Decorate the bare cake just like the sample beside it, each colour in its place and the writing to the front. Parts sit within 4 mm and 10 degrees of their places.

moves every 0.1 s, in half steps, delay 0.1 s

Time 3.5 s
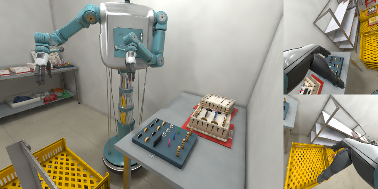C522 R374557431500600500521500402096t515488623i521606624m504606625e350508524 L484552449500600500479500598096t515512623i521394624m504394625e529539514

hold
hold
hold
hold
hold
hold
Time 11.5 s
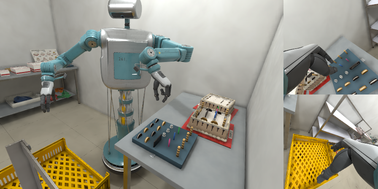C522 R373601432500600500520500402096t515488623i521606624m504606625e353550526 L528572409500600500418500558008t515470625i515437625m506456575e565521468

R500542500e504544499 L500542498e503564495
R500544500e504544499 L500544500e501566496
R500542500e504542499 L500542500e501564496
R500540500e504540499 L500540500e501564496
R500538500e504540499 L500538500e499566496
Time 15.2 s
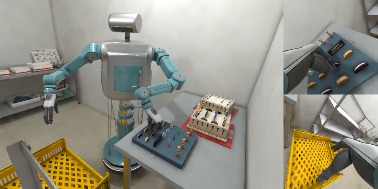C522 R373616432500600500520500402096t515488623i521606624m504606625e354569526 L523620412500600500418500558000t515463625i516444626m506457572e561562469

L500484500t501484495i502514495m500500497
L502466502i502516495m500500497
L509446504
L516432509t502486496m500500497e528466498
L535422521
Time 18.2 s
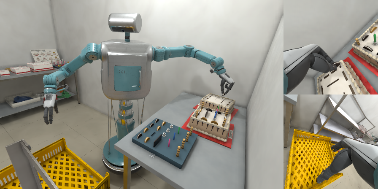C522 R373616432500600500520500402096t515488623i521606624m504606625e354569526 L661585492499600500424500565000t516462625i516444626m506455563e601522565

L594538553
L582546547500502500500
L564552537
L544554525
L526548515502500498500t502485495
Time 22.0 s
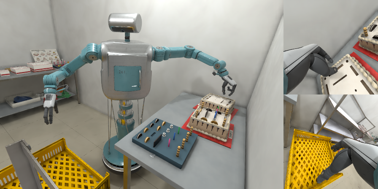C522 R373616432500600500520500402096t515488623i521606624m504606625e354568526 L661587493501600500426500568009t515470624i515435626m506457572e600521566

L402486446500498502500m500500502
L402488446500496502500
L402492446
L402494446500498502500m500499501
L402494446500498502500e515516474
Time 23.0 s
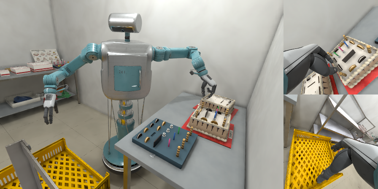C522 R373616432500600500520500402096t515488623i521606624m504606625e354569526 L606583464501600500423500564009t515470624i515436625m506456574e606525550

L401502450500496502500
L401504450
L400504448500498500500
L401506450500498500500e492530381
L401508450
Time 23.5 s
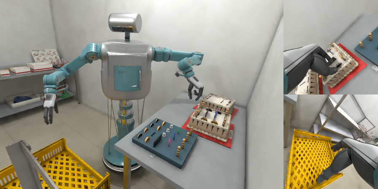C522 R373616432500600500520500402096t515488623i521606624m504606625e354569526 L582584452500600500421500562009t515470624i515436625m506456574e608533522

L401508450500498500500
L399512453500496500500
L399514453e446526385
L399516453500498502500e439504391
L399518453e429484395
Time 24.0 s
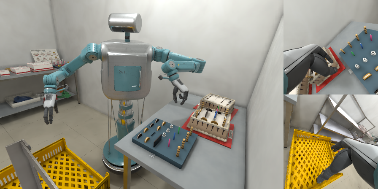C522 R373616432500600500520500402096t515488623i521606624m504606625e354569526 L556587439500600500420500560009t515470624i515436625m506456574e596540490

L401522452500498500500e422472400
L402528454e416468410
L404534456500498500500e410472420
L409542459e409496434
L413552460e413522450
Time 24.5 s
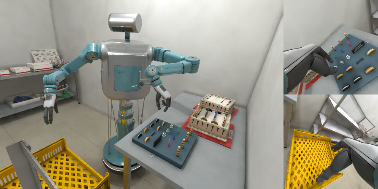C522 R373616432500600500520500402096t515488623i521606624m504606625e354569526 L528596425501600501419500558009t515470624i515436625m506456574e573534467

L425564466498498502500e422540464
L439572475e433544476
L460572484
L477566491
L491556496
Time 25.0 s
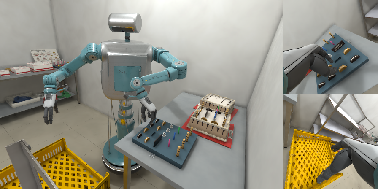C522 R373616432500600500520500402096t515488623i521606624m504606625e354569526 L514612419500600501418500557009t515470624i515436625m506456574e557545461

L498544500
L502526500
hold
L500502500
hold
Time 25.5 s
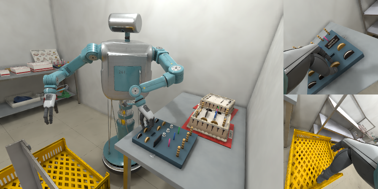C522 R373616432500600500520500402096t515488623i521606624m504606625e354569526 L513620419500600500418500557009t515470624i515436625m506456574e556548462

hold
hold
Lt500495500i501505500
hold
Lt500495500i501505500
Lt500495500i501505500
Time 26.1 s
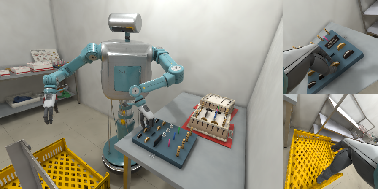C522 R373616432500600500520500402096t515488623i521606624m504606625e354569526 L513620419500600500418500557003t515466624i516441625m506456574e556549462

Lt500496500i500505500
Lt500496500i500505500
Lt500498499i500503499
Lt500493497i501507497m500500498
Lt501489496i502511496m500500497
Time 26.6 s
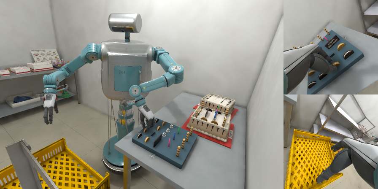C522 R373616432500600500520500402096t515488623i521606624m504606625e354569526 L513620419500600500418500557000t515464624i516444626m506456574e556548462

Lt501488496i502511496
L500492500m500500497
L500476500i502511496m500500497
L504456501m500500497
L512440506m500500497e520462498
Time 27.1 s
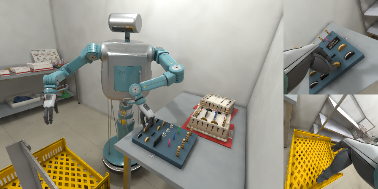C522 R373616432500600500520500402096t515488623i521606624m504606625e354569526 L514613419500600500418500557000t515463624i516444625m506456569e557546462

L525428513500502500500e535452502
L546420521m500500497e554450514
L564422529e569448526
L578432536e575436534
L585444540502502500500m500500497e582440547
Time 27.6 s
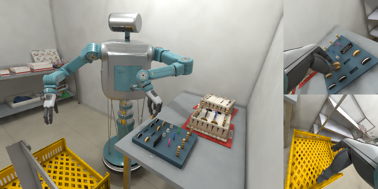C522 R373616432500600500520500402096t515488623i521606624m504606625e354568526 L527595425499600499419500558000t515463624i516444625m507456566e573532467

L592454543e585456561
L596464546502502500500e584470573
L598470546
L598474546
L601478547502502498500
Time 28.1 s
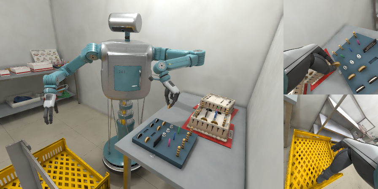C522 R373616432500600500520500402096t515488623i521606624m504606625e354568526 L555585439499600500420499560000t515463624i516444625m507456563e595524488

L601482547
L601486547500502500500
L601488547500502500500
L603488547
L603492547500502500500
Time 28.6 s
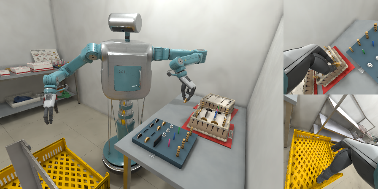C522 R373616432500600500520500402096t515488623i521606624m504606625e354568526 L582581451500600500421500561000t515463624i516444625m507456563e608525520

L601494547
L601496547500502498500
L603496547
L603498549500502498500e480516595
L601500549500502500500e478518583
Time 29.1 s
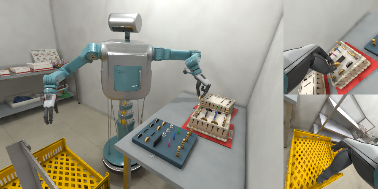C522 R373616432500600500520500402096t515488623i521606624m504606625e354569526 L609580464500600500422500563000t515463624i516444625m507456563e607529550

L601502547500502500500e478516568
L603502547e481510553
L603504547500502498500e483508543
L601506547e485508534
L601510547502502500500e489506523
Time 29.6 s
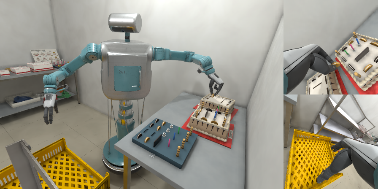C522 R373616432500600500520500402096t515488623i521606624m504606625e354568526 L633581475500600500423500564000t515463624i517444625m507456563e601532564

R500500500 L601514547500502500500e493504514
L601518547500502498500e497502505
L599524548500502498500e501502496
L594532543e505498487
L587542540e508498480
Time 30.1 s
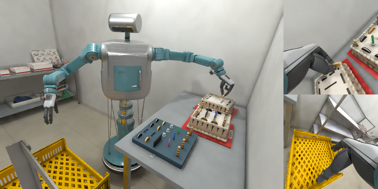C522 R373616432500600500520500402096t515488623i521606624m504606625e354569526 L660587488500600500424500565000t515463624i517444625m507456563e601533564

L571548533e511502475
L553554525500502500500
L534552515
L518546508
L507534505
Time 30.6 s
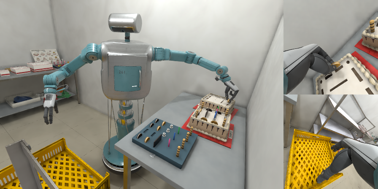C522 R373616432500600500520500402096t515488623i521606624m504606625e354569526 L672600494499600500425500566000t515463624i517444625m507456563e604533558

L500518502
L500506500
hold
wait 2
L500502500
L500508500
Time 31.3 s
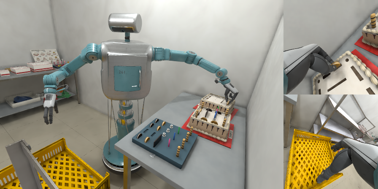C522 R373616432500600500520500402096t515488623i521606624m504606625e354569526 L673603494500600500425500566000t515463624i516444625m507456563e604533557

L498512500
L498512500
L500510500
L500512500
L500512500
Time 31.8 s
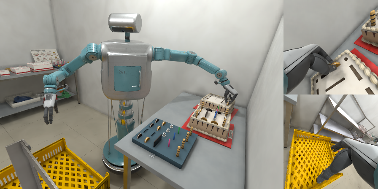C522 R373616432500600500520500402096t515488623i521606624m504606625e354569526 L672606494500600500425500566000t515463624i517444625m507456563e605533556

hold
Lt502489497m500499499
hold
hold
L500500500500498500500t502492497i501508497
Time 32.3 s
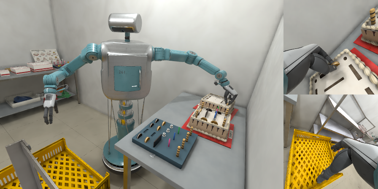C522 R373616432500600500520500402096t515488623i521606624m504606625e354569526 L672607494500600500425500566000t516463624i517444625m507455562e605533555

Lt500498499i500502499
L498500500t500501500i500499500
L498498502t500501500i500499500
L498496502t500502500i500498500
L498490500t500502500i500498500
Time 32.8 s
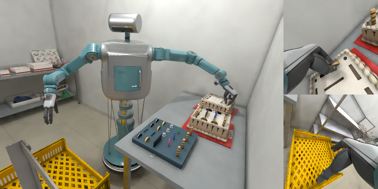C522 R373616432500600500520500402096t515488623i521606624m504606625e354569526 L672606494500600500424500566001t515465624i516442626m507455562e604533556

L496476499t500506500i499494500m500500502
L493460497t500505500m500502506
L479448488m500501505
L462442476t500501500m500501507e487504525
L441444464502498500500
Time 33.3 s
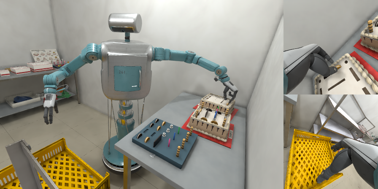C522 R373616432500600500520500402096t515488623i521606624m504606625e354568526 L667596492500600500424500566009t515470624i515436626m507456568e603533561

L424452453m499499504
L413466448m500500502
L410474444m500500502
L407480443498498500500m500500502
L407484443e510500481
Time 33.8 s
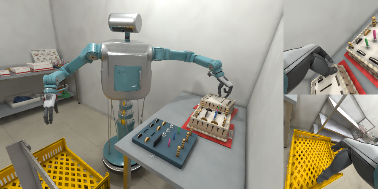C522 R373616432500600500520500402096t515488623i521606624m504606625e354568526 L643586476501600500423501564009t515470624i515436626m506456573e602532563

L407488443500498502500e512500473
L405492443m500500501e512496462
L405494443500498502500e517494455
L408494445
L407496443500498500500
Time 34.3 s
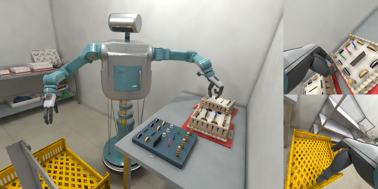C522 R373616432500600500520500402096t515488623i521606624m504606625e354569526 L620584463500600500422500563009t515470624i515436626m506456574e606531552

L407498443
L407500443500498500500
L405500443500498502500
L405502443500498502500
L407502443e495482395
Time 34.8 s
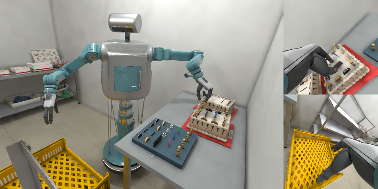C522 R373616432500600500520500402096t515488623i521606624m504606625e354569526 L595583448500600500421500562009t515470624i515436626m506456574e609527529

L407502443500498500500e485482389
L407502443e478484390
L406508445500498500500e467490390
L408508445e458496393
L407508443500498500500e450498396
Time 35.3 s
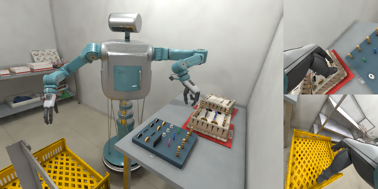C522 R373616432500600500520500402096t515488623i521606624m504606625e354568526 L570585433500600500420500560009t515470624i515436626m506456574e602524499

L407510443e441502400
L405514443500498500500e434504406
L406516445e427510414
L408520445e423514423
L410524444498498502500e419516430
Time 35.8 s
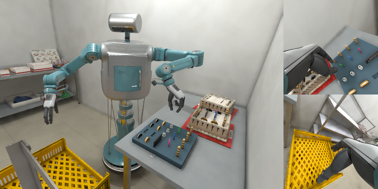C522 R373616432500600500520500402096t515488623i521606624m504606625e354568526 L546589418501600501419500559009t515470624i515436626m506456574e583526474

L410530446
L413534448
L415542449
L420552452500500500500
L434564459e414538472
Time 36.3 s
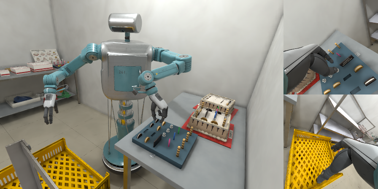C522 R373616432500600500520500402096t515488623i521606624m504606625e354569526 L521601403500600501418499558009t515470624i515436626m506456574e559534460

L448572469
L467572481
L483566489498500500500
L495554495
L500542498
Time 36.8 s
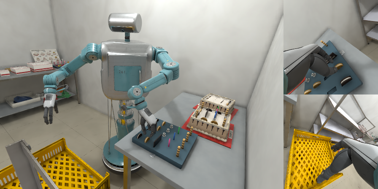C522 R373616432500600500520500402096t515488623i521606624m504606625e354568526 L514618399500600501418499558009t515470624i515436626m506456574e546544458

L502524500
L500512500
hold
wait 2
Lt500495500i500506500
hold
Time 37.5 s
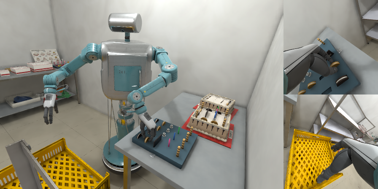C522 R373616432500600500520500402096t515488623i521606624m504606625e354568526 L514620399500600500418500558009t515470624i515436626m506456574e545547459

L500498500t500495500i501506500
Lt500496500i501506500
Lt500496500i501506500
Lt500496500
Lt500496499i501505498
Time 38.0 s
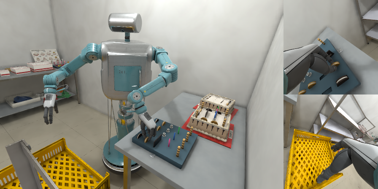C522 R373616432500600500520500402096t515488623i521606624m504606625e354568526 L514620399500600500418500558000t515465625i516444627m506456574e545546459

Lt500492497i501509496m500500497
Lt501488495i502512494
Li502512495m500500497
L500492500t501487496i502512496m500500497
L500476500m500500497
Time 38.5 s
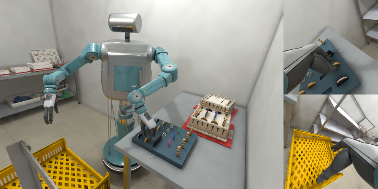C522 R373616432500600500520500402096t515488623i521606624m504606625e354568526 L514620399500600500418500558000t515464624i516445625m506456571e546546459

L507456503m500500497e518468496
L514438509e530456497
L531428520i502513495m500500497e550454503
L550426532e572452513
L569430542500502500500
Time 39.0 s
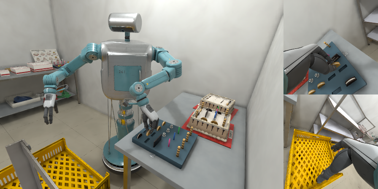C522 R373616432500600500520500402096t515488623i521606624m504606625e354568526 L519605402500600500418500558000t515463624i516445626m506456567e557536460

L579440550t502488496m500500497
L584450557
L587460560502500500500e593468557
L590466562502502500500e588470564
L590472564e584476572
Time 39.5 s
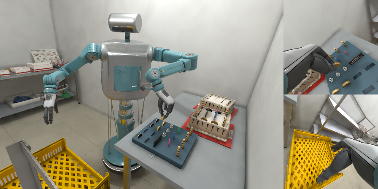C522 R373616432500600500520500402096t515488623i521606624m504606625e354568526 L543590418500600499419500559000t515463624i516445626m507456564e582527473

L591476566502502500500
L591478568
L589482568502502500500
L587486571
L587488571e555496617
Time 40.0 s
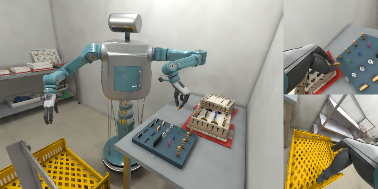C522 R373616432500600500520500402096t515488623i521606624m504606625e354569526 L564585434500600500420500561000t515463624i516445626m507456564e602525499

L586488573500502500500e542498622
L586490573
L586492575502502500500
L584492575502502500500
L583494578
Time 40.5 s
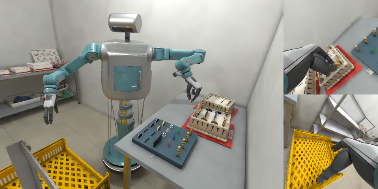C522 R373616432500600500520500402096t515488623i521606624m504606625e354569526 L587583454499600500422499562000t515463624i516445626m507456564e609527534

L583496580500502498500
L581496580
L581496580
L580498583502502500500e454522605
L578502583e450524595
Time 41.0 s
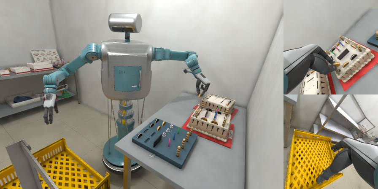C522 R373616432500600500520500402096t515488623i521606624m504606625e354569526 L609581475500600500422500563000t515463624i516445626m507456564e600533566

L578502583500502500500e445518582
L576504585e448508569
L574506586500502500500e450506560
L573510586e456502549
L573512586e462500539
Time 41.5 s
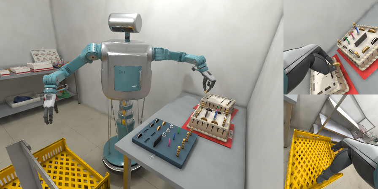C522 R373616432500600500520500402096t515488623i521606624m504606625e354568526 L629582497500600500424500565000t515463624i516445626m507456564e587536584

L571518589502502498500e468502530
L569522587e472508523
L564530584e477510517
L561538579500502500500e486514509
L550544567
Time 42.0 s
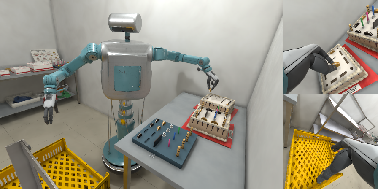C522 R373616432500600500520500402096t515488623i521606624m504606625e354568526 L647588520500600500424500565000t515463624i516445626m507456564e580538590

L536552551
L524552534
L512546518
L506534507
L502518502
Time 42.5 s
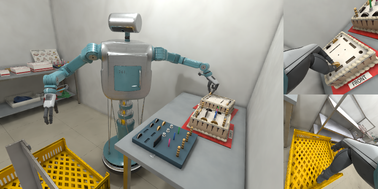C522 R373616432500600500520500402096t515488623i521606624m504606625e354568526 L655601531500600500425500566000t515463624i516445626m507456564e580542589

L500506498
hold
hold
hold
L500502500
L500506500
